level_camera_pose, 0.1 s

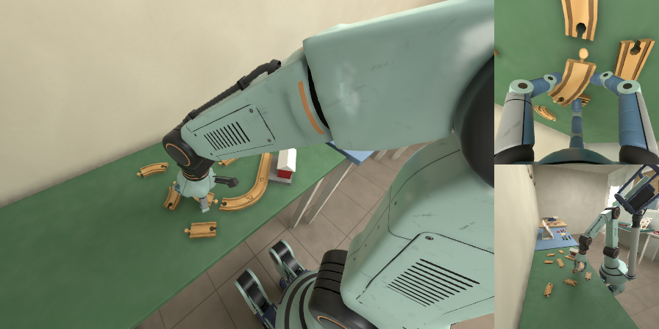R -144 449 264, -19 97 14, -54 1 -84, 48, tips 0 -33 147, 27 16 146, -27 16 146. Base. Camera 504, 0 76 65, 100 0 0
R464612316481597514446501416048t500500500i500500500m500500500 B500500500

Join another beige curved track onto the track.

R467616318497600503444501417033t500505498i498495499m500497499
